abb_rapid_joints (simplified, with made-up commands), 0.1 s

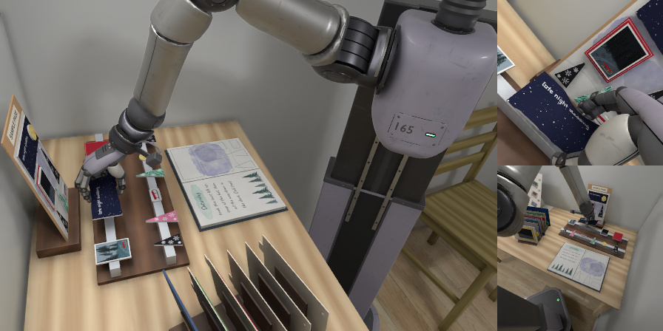R joints 129 37 -49 109 -39 32 42, 293 -546 71, 0 0 -100, 64 -77 0, 44, tips 12 10 104, 20 68 105, 5 66 105, -9 34 51. Torso joints 837. Base. Camera 764 -127 623, -77 -20 -61, -33 94 11
MoveAbsJ [129.3,36.8,-49.4,108.7,-39.3,31.7,42.3], v10, fine, tool0;
g_MoveTo 44.4;
Set_thumb [12.2,10.2,104.2];
Set_index [20.1,68.0,105.3];
Set_middle [5.2,66.4,104.6];
Set_ring [-8.6,34.5,51.3];
Set_torso [837.0];
Set_base [0.0,0.0,0.0];

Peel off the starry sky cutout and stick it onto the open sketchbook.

MoveAbsJ [131.9,36.0,-53.8,113.8,-40.7,35.5,41.1], v300, fine, tool0;
g_MoveTo 42.7;
Set_thumb [12.2,11.6,104.2];
Set_index [20.0,66.9,105.3];
Set_middle [5.2,65.7,104.5];
Set_ring [-8.6,34.5,51.2];
